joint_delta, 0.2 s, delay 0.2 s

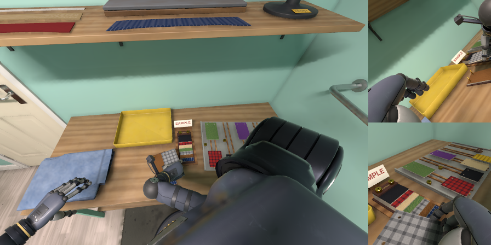R joints -13 -1 -30 99 -56 -99 150, 357 -194 84, 53 -21 -82, -36 -93 1, 51, tips 16 2 125, 15 91 126, 6 45 62, -10 43 56, -22 41 51. L joints 6 47 -25 97 110 -48 -78, 451 177 190, 18 -46 -87, -30 81 -50, 96, tips 15 12 123, 21 -106 124, 4 -106 125, -13 -107 122, -28 -104 102. Torso joints 870. Base. Head -42 52. Camera 106 -50 795, 46 -41 -79, -67 -74 0

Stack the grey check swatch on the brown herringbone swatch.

R603501390360580458606484t501526499i502474499m500500500r500500500l501499501 L499500501501501500499500t500500500i500500500m500500500r500501500l500500500 B500500500
